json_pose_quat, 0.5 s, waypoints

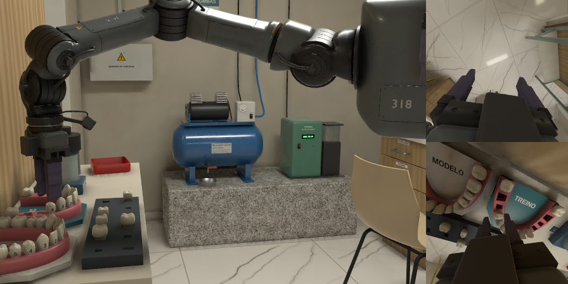R 355 -714 82, 0 0 -100, -35 -94 0, 32. L 321 12 319, 0 0 -100, 0 -100 0, 94. Base. Camera 1015 -55 333, -90 -40 -17, -41 91 0
{"right": {"position": [0.355, -0.714, 0.082], "rotation": [0.001, -0.984, 0.179, -0.002], "gripper": 0.032}, "left": {"position": [0.321, 0.012, 0.319], "rotation": [0.000, -1.000, -0.001, 0.000], "gripper": 0.094}, "base": [0.000, 0.000, 0.000]}

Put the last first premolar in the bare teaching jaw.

{"right": {"position": [0.353, -0.684, 0.083], "rotation": [0.001, -0.946, -0.324, -0.002], "gripper": 0.034}, "left": {"position": [0.321, 0.012, 0.320]}}
